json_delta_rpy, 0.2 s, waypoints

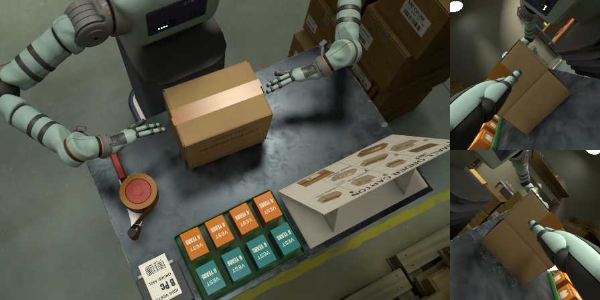R 365 -246 898, 3 39 -92, 7 92 39, 25, tips 47 87 63, 22 120 82, 3 129 86. L 402 226 898, -3 -39 -92, 7 92 -39, 25, tips 47 -87 62, 22 -120 82, 4 -129 86. Base. Camera 912 -281 2092, -32 19 -93, 46 89 2

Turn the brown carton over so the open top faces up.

{"right": {"position": {"x": 0.9, "y": 12.9, "z": -19.1}, "rotation": {"roll": 3.1, "pitch": -0.1, "yaw": -0.1}, "thumb": {"thumb_x": 0.0, "thumb_y": -0.1, "thumb_z": -0.3}, "index": {"index_x": 0.0, "index_y": 0.1, "index_z": -0.2}, "middle": {"middle_x": 0.0, "middle_y": 0.2, "middle_z": -0.2}}, "left": {"position": {"x": -1.5, "y": -13.6, "z": -19.3}, "rotation": {"roll": -3.1, "pitch": 0.2, "yaw": 0.0}, "grip": 0.30, "thumb": {"thumb_x": -0.3, "thumb_y": -0.2, "thumb_z": 0.0}, "index": {"index_x": 0.1, "index_y": 0.0, "index_z": 0.1}, "middle": {"middle_x": 0.2, "middle_y": 0.0, "middle_z": 0.0}}, "base": {"forward": -0.1, "left": 0.0, "turn_left": 0.0}}
